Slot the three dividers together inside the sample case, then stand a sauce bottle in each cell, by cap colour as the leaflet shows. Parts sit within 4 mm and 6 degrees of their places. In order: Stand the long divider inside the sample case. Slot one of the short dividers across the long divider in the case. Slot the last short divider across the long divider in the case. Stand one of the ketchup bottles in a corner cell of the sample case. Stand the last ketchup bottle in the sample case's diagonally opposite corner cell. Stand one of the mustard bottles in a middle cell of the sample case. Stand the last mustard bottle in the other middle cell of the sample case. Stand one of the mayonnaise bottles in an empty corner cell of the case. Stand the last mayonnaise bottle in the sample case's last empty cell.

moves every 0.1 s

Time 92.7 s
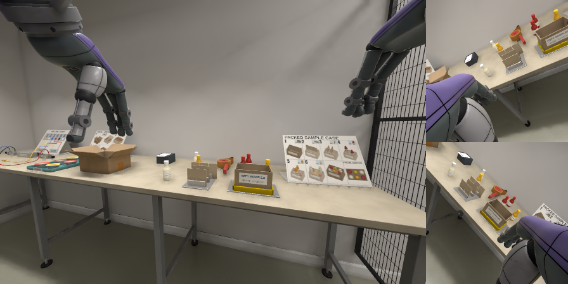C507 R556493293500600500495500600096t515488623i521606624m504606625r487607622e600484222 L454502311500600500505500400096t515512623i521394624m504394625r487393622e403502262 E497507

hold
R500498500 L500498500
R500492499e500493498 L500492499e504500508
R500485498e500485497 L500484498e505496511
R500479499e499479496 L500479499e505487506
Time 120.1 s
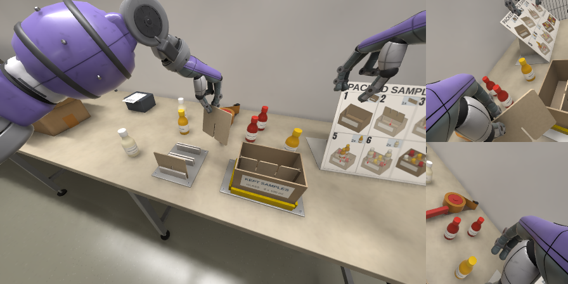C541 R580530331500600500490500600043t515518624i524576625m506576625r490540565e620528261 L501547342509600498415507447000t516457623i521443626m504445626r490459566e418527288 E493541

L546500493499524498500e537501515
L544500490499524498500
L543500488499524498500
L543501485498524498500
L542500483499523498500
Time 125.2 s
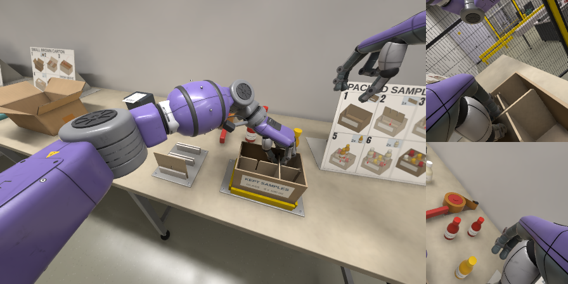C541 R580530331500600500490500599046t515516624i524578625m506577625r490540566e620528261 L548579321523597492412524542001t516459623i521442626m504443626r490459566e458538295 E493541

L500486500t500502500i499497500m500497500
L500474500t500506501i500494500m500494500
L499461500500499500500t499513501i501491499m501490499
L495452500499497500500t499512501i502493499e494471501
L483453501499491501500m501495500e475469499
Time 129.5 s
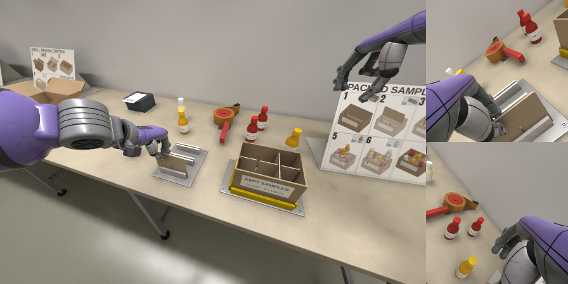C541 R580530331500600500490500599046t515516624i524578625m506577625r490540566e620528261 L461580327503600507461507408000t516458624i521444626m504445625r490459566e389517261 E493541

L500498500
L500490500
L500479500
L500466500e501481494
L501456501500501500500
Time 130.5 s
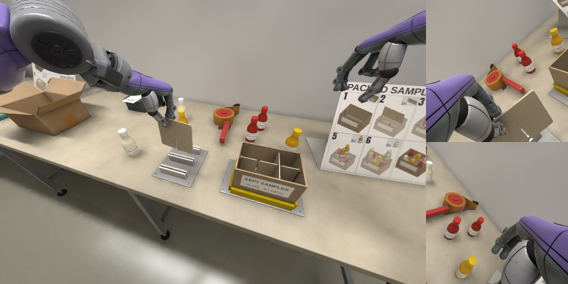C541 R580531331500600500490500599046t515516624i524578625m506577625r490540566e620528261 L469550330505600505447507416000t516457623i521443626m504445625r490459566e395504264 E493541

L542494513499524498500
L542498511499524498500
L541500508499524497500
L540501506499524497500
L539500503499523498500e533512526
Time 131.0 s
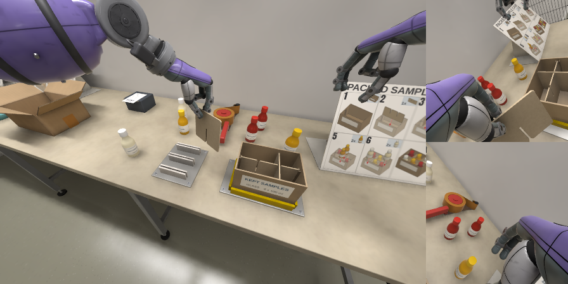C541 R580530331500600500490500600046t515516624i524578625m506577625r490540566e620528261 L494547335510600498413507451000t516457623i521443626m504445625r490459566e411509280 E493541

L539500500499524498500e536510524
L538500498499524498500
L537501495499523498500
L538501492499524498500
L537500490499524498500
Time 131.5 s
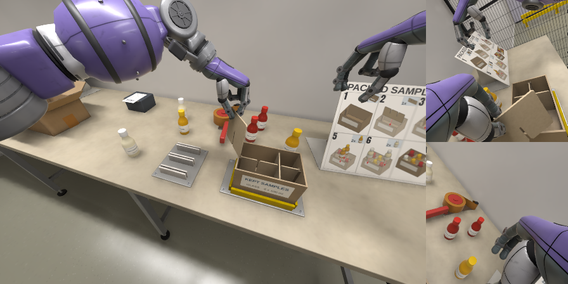C541 R580530331500600500490500600046t515516624i524578625m506577625r490540566e620528261 L516547333510599491401510494000t516457623i521443626m504445625r490459566e432516292 E493541

L536500489499523498500
L536500488499523499500e551502507
L534502488499522499500e553501503
L525507491499516499500e541503501
L515511495499509499500e524507500
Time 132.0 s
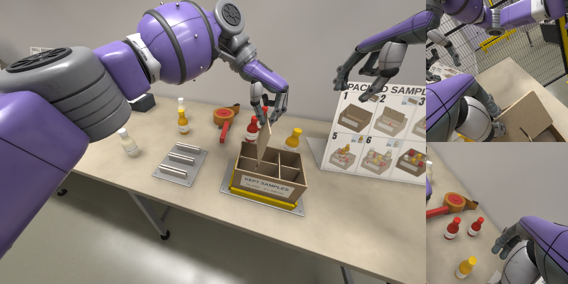C541 R580530331500600500490500599046t515516624i524578625m506577625r490540566e620527261 L533548327508598485406513532000t516457623i521443626m504445625r490459566e458518295 E493541

L505508498500504500500
hold
hold
hold
L500501500500501498500
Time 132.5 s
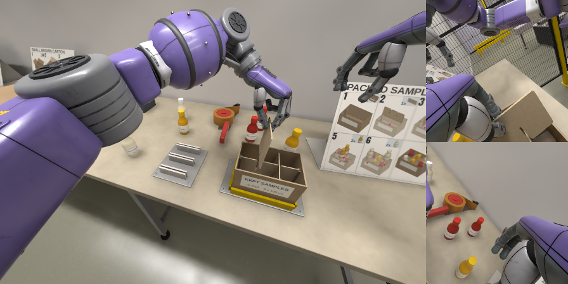C541 R580531331500600500490500599046t515516624i524578625m506577625r490540566e620528261 L535551326508598484408513537000t516457623i521443626m504445625r490459566e461520295 E493541

L499502500500502496500
L498502500500502496500
L498502500501502497500
L499505500
L500507501500500499500
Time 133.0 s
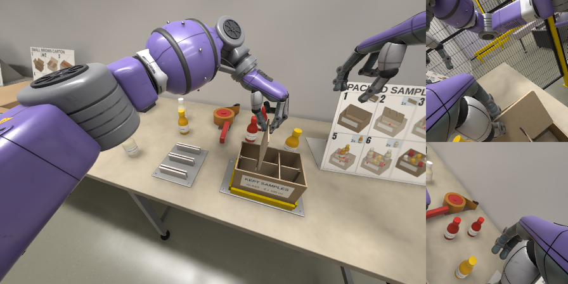C541 R580531331500600500490500599046t515516624i524578625m506577625r490540566e620528261 L535553326513598484410518540000t516457623i521443626m504445625r490459566e459523295 E493541

L501507502
L501506503
L501506502
L500506500501500500500
L499506496504500499500
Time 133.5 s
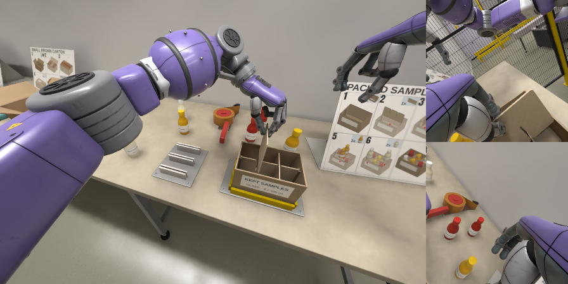C541 R580531331500600500490500599046t515516624i524578625m506577625r490540566e620528261 L535556327513598485410518540000t516457623i521443626m504445626r490459566e459525295 E493541

L497506493508500498500
L497504494506500498500
hold
hold
hold
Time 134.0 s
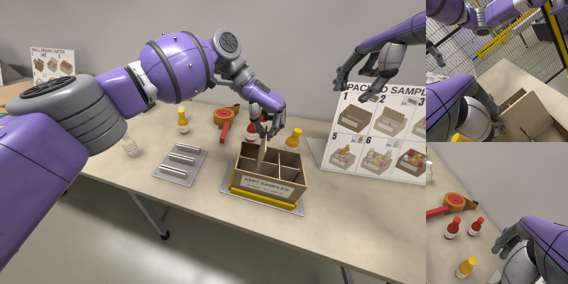C541 R580531331500600500490500599046t515516624i524578625m506577625r490540566e620528261 L534558325515598492411517541000t516457623i521443626m504445626r490459566e452526296 E493541

L500509499500501499500
L500519499501501499500e497508501
L500529500e497512501
L500534500e498517501
L500536500e498520500
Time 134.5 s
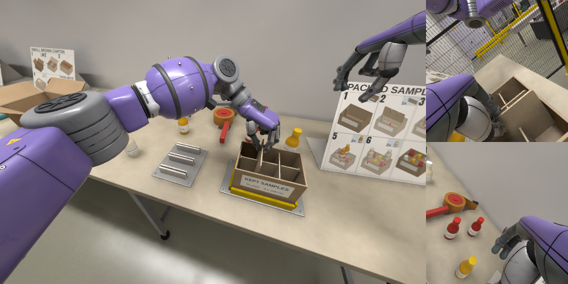C541 R580530331500600500490500599046t515516624i524578625m506577625r490540566e620528261 L534571325516598492411518542000t516457623i521443626m504445626r490459566e451532296 E493541

L500531500e499517499
L500522500
L500512500
L500505500
hold
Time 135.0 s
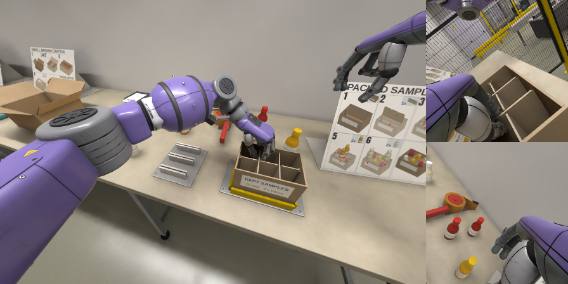C541 R580531331500600500490500599046t515516624i524578625m506577625r490540566e620528261 L534579325516598493411518542000t516457623i521443626m504445626r490459566e450537296 E493541

hold
R498504510500501500500 Lt499500500i500503499m500501500
R497508522500502500500 L500499500t500501500i500501500m500501500
R495512534500503500500 Li500499500m500499500
R493516541500504500500 L500496500t500500499i500498500m500498500
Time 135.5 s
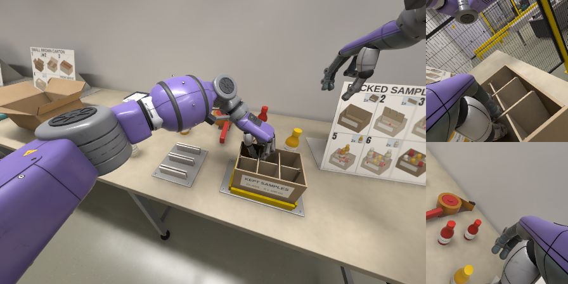C541 R578534342499600499493501600046t515516624i524578625m506577625r490540566e617529268 L534579325516598493411518542001t516459624i521442626m504444626r490459566e450537296 E493541

R491518546501504500500 L500486500t500501500i499497500m500497500
R491518547501505499500 L500474500t500502500i499497500m500497500
R490520547501505499500 L499461501500499500500t499510500i500493499m500492499
R488521545501505500500 L495453502500497500500t499515500i502489499m501487499e495472500
R486522545501506500500 L484452506499490501500t499519501i502485500m501484500e482469498
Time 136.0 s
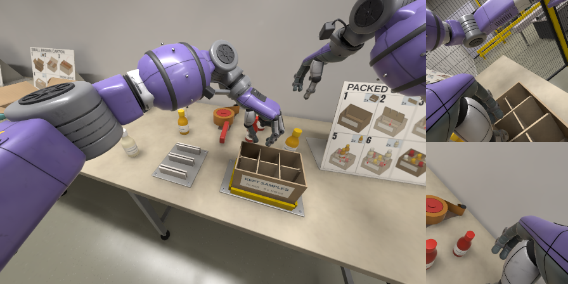C541 R572546368499600499503501600046t515516624i524578625m506577625r490540566e604533284 L532560326516598493409517539024t515471624i522432626m505432625r490459566e449528296 E493541

R484523543501506499500 L472461511499483502500t500516501i502487500m502487500e470476496
R482525541501506499500e471502524 L463476515499479502500e462482492
R481525540501506499500 L459489517498476503500
R480525537502506500500 L458496516498474503500i501500500
R481525533501506500500 L458500513499475503500
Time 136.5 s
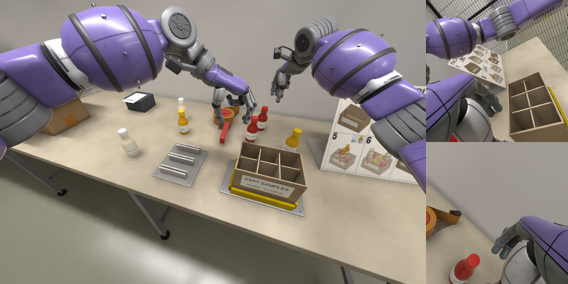C541 R562559389500600499514501599046t515516624i524578625m506577625r490540566e587535298 L511551334513599497401513496047t515484625i523422626m506422625r490459566e429519291 E493541

R485520525501505500500 L457500511499475503500e460488481
R489513517501503499500 L456500509499474503500e463485479
R494506508501502499500 L456499506499474503500e465486477
R498501502 L457499503499475503500e468485475
L456500499499475503500e471485474
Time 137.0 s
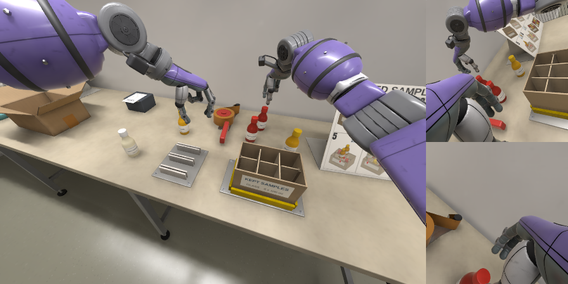C541 R558564395500600500518500598046t515516624i524578625m506577625r490540566e577535303 L489551338508600501412508453047t515484625i524422626m506422625r490459566e408511279 E493541

L456500497499475503500e472487472
L454500494498475503500e474488471
L454499492498475503500
L454500492499475504500
L457501492499476503500
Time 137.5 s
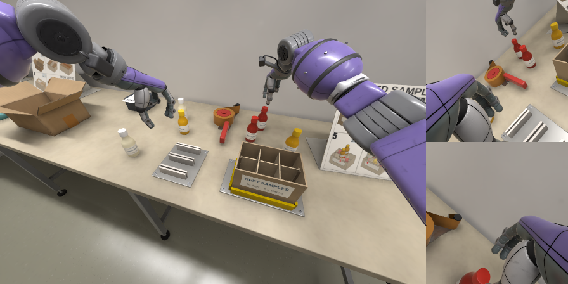C541 R558564395500600500518500598046t515516624i524578625m506577625r490540566e577535302 L461551334502600501447502415047t515484625i524422626m506422625r490459566e394506263 E493541

L468505493499482502500
L480508496499489502500e493499489
L491506499499495502500
L498501500
L500500500500500500500
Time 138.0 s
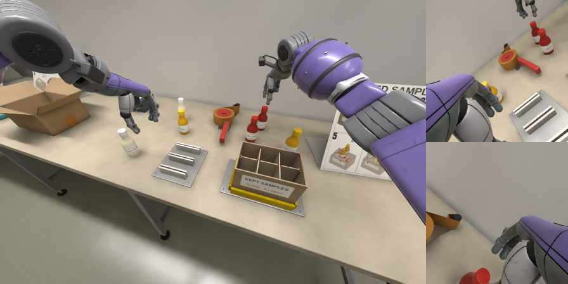C541 R558564395500600500518500598046t515516624i524578625m506577625r490540566e577535302 L454553333500600500460500408047t515484625i524422626m506422625r490459566e390505257 E493541

hold
R500502500t500503500i500498500m500498500
R500511500t500505500i500495500m500496500
R500521500501500501500m500496500
R500524500t500504500i500496500m500496500
